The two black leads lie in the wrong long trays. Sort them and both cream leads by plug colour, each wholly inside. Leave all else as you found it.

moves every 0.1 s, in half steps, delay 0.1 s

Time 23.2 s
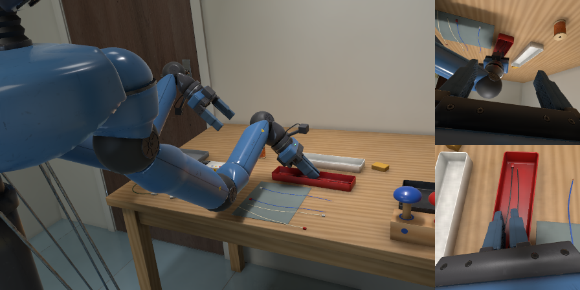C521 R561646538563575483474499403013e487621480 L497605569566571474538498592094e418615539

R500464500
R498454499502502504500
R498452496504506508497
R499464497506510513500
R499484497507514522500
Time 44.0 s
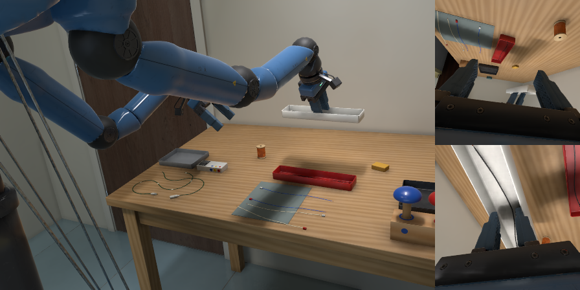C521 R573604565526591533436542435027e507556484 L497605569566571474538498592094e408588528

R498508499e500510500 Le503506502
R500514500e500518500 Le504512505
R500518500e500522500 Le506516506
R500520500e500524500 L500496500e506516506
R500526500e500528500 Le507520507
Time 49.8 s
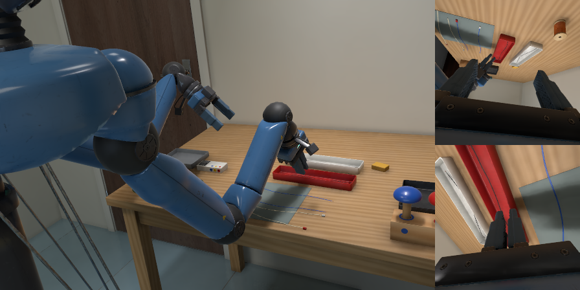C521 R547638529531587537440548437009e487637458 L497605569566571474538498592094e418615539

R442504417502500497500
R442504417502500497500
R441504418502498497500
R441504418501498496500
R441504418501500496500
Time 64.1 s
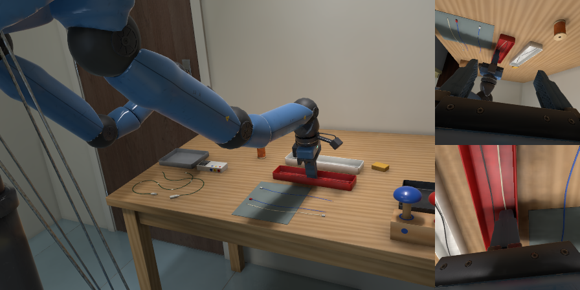C521 R558649536508599509457512410000e501576471 L497605569566571474538498592094e407587527

hold
hold
R500500500500500500518
hold
R500498500
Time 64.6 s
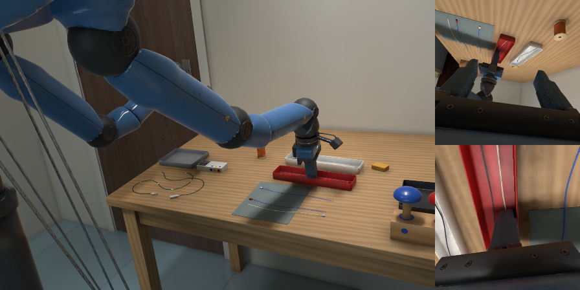C521 R558649536508599509457512410009e501576471 L497605569566571474538498592094e407587527

hold
hold
hold
hold
hold
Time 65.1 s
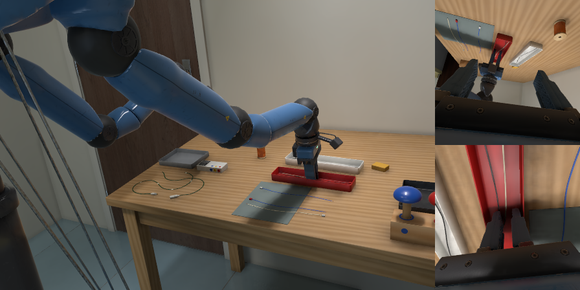C521 R558648536508599509457512410018e501576471 L497605569566571474538498592094e407587527

R500484500
R498468499
R494456491
R489452483499498502492
R479464467496498502500
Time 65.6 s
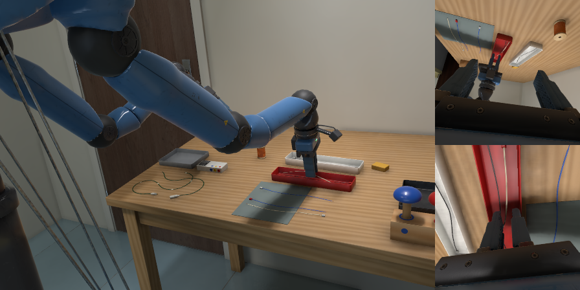C521 R557640534508599509458512410018e499580469 L497605569566571474538498592094e407587527

R465482451496498502500
R453498433495496504500
R446508422494496506500
R443514419494496506500
R443514419494494506500
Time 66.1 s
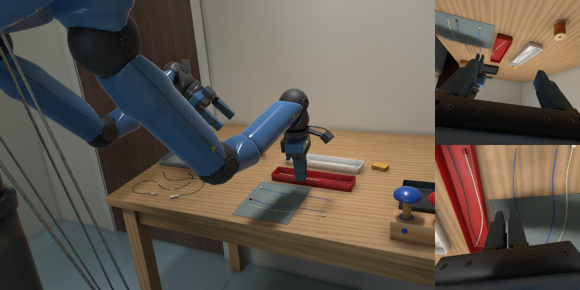C521 R544639516505600506460507408010e488594455 L497605569566571474538498592094e407587527

R443514419491494506500
R446514422491496506500
R456512435494496506500
R468508455
R482504476
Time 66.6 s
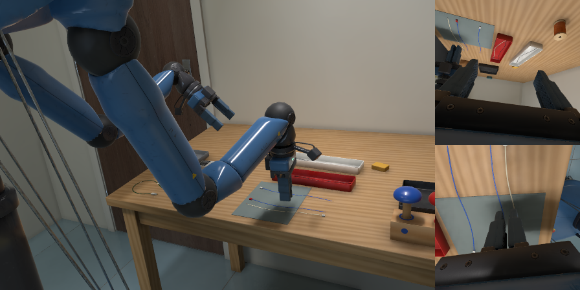C521 R531642498501600501464501407010e476602442 L497605569566571474538498592094e407587527

hold
R500500500499500502500
hold
hold
hold
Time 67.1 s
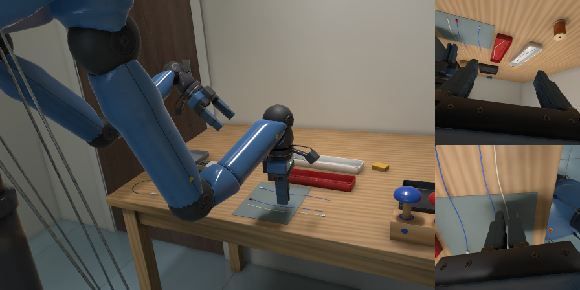C521 R530642497500600500464500407010e476602441 L497605569566571474538498592094e407587527

hold
hold
hold
hold
hold
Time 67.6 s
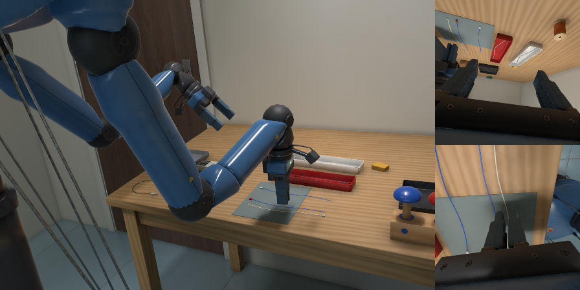C521 R530642497500600500464500407010e476602441 L497605569566571474538498592094e407587527

hold
hold
R500510500500498500500
R502522501
R502530501500498500500
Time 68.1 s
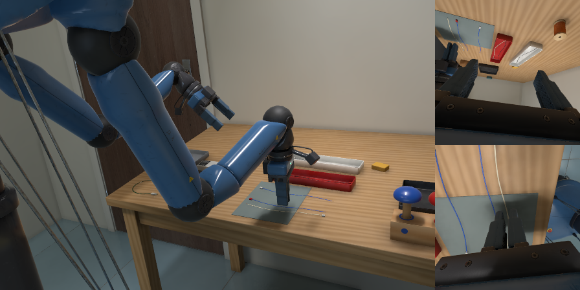C521 R530644497500600500465500406010e476603441 L497605569566571474538498592094e407587527

R500534500500498500500
R500528500500498500500
R500518500
R500508500
hold
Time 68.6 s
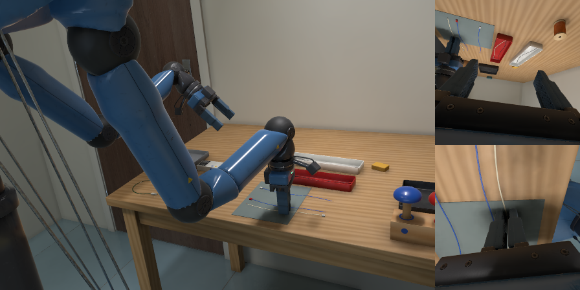C521 R531650497500600500466500406010e476603441 L497605569566571474538498592094e407587527

hold
hold
R500504500
R500502500500500500490
R500500500
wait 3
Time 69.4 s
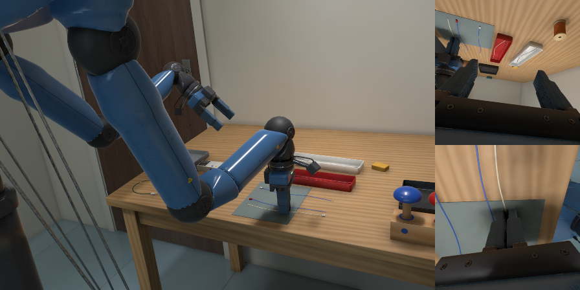C521 R531650497500600500466500406000e476603441 L497605569566571474538498592094e407587527

hold
hold
R498494499502500497500
R498484499507500493500
R500468500513500487500
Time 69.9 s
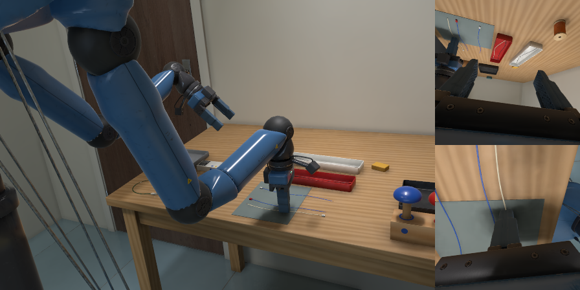C521 R530649497502600501466502406000e475603440 L497605569566571474538498592094e407587527

R500452500519500482500
R498442499524500478500
R500438500525500476500
R500440500523500477500
R500448500520500480500
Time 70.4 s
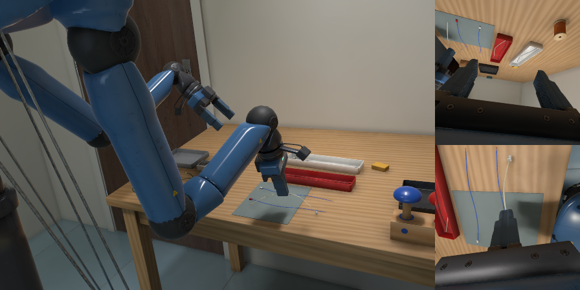C521 R530633497523595523470530409000e465606430 L497605569566571474538498592094e407587527

R500464500516500487500
R500480500508500491500
R500490500503500495500
hold
hold
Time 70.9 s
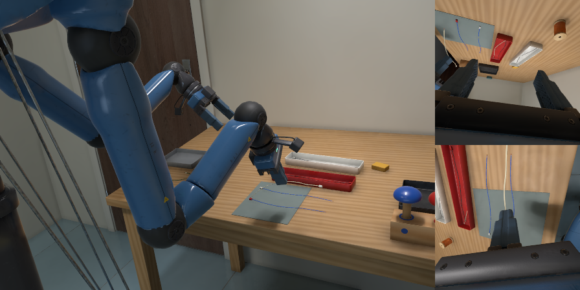C521 R530627497530590531472539412000e462607427 L497605569566571474538498592094e407587527

hold
hold
R500500500
hold
hold
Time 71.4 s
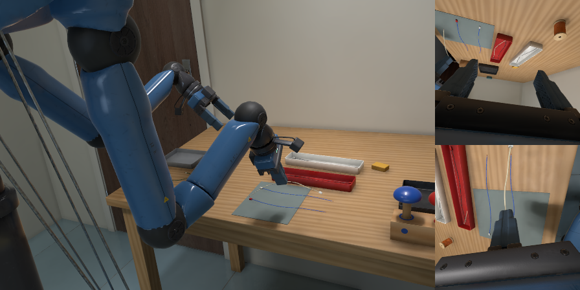C521 R530627497530590531472539412000e462607427 L497605569566571474538498592094e407587527

hold
hold
hold
hold
hold
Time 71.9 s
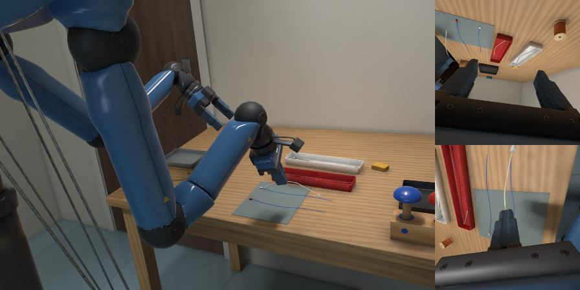C521 R530627497530590531472539412000e462607427 L497605569566571474538498592094e407587527

hold
hold
hold
hold
hold
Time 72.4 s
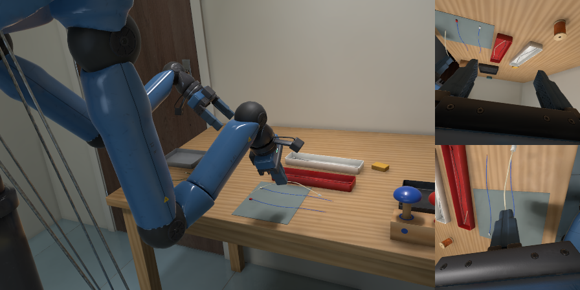C521 R530627497530590531472539412000e462607427 L497605569566571474538498592094e407587527

hold
hold
hold
hold
hold
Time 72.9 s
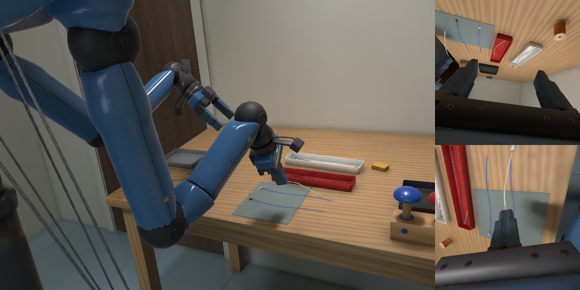C521 R530627497530590531472539412000e462607427 L497605569566571474538498592094e407587527

hold
hold
hold
hold
hold
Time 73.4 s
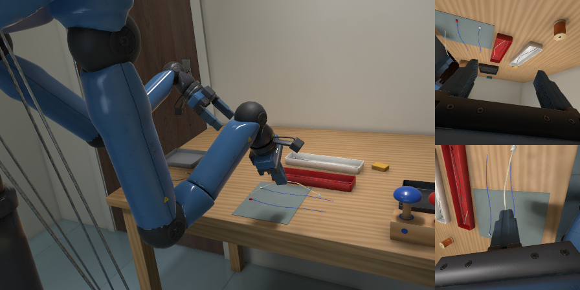C521 R530627497530590531472539412000e462607427 L497605569566571474538498592094e407587527

hold
hold
hold
R500498500e503506502 L500498500e502504501
Re506514506 Le504512505
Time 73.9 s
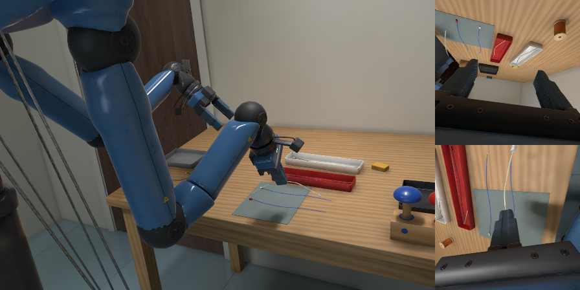C521 R530627497530590531472539412000e462607427 L497605569566571474538498592094e407587527

Re509522508 Le506518506
Re510528511 Le507522507
Re513532513 Le507524507
Re515534514 Le509526508
Re516536515 Le508528510
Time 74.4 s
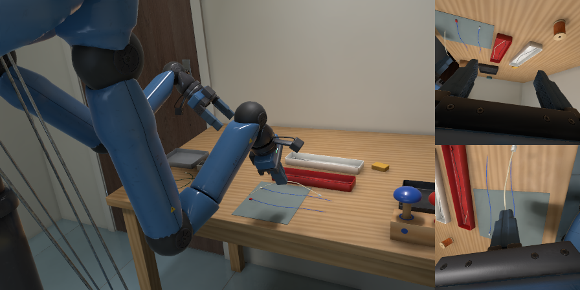C521 R530627497530590531472539412000e465615430 L497605569566571474538498592094e409594529

Re518534517 Le510526511
Re516532515 Le508524510
Re515528514 Le509522508
Re511524512 Le507518507
R500500500e509516508 L500500500e506512506
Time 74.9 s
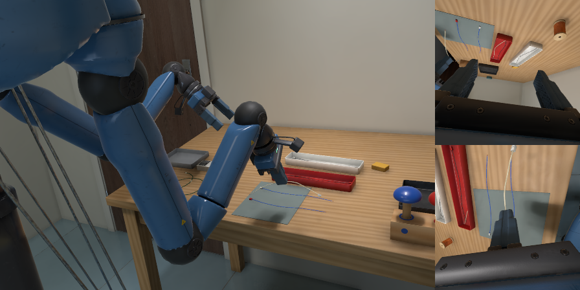C521 R530627497530590531472539412000e468622433 L497605569566571474538498592094e411600531

Re506510506 Le503508502
hold
hold
R502500501
R506502509
R511500519502500501500
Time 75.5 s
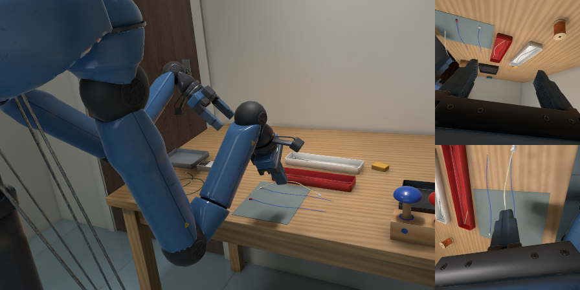C521 R531627498530590531472539412000e470625435 L497605569566571474538498592094e412602532

R524498537503500499500
R536496555506502499500
R545496570506502499500
R551494579506502499500
R552494582506502499500
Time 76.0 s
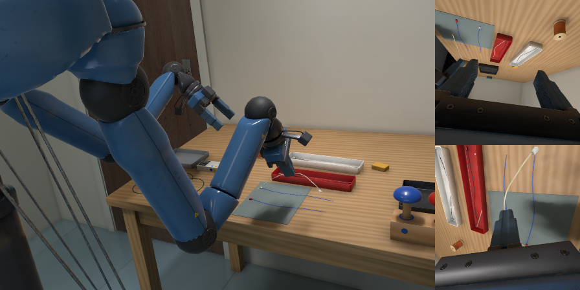C521 R540627512531589533472542414000e479620446 L497605569566571474538498592094e412602532

R552494582506502499500
R554494581507502497500
R554494581507502497500
R552494582507500497500
R552494582507500497500
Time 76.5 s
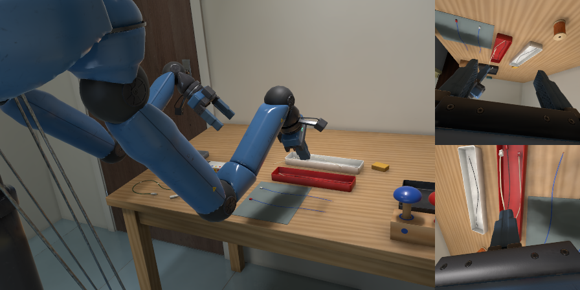C521 R555626535532587537470546416000e491610461 L497605569566571474538498592094e412602532

R551494579506502499500
R547494574506502499500
R539498564506502499500
R534500554504502498500
R527504542504500498500
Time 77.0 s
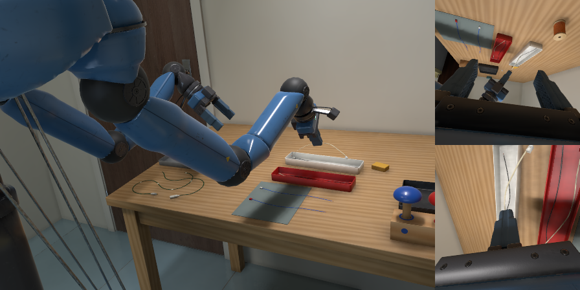C521 R567625553533586540470550419000e498598471 L497605569566571474538498592094e412602532

R521508530
R516516523
R512522518
R507534512
R503542507
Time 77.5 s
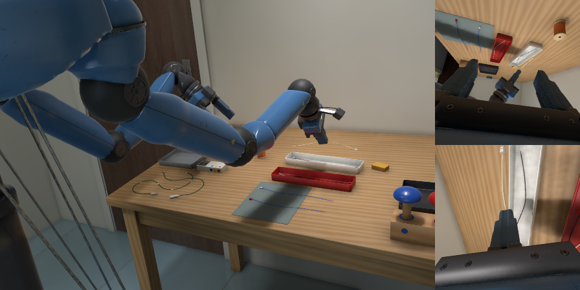C521 R573630562534585541470551419000e502589477 L497605569566571474538498592094e412602532

R501548503
R500550500
R498548499
R498540499
R500526500
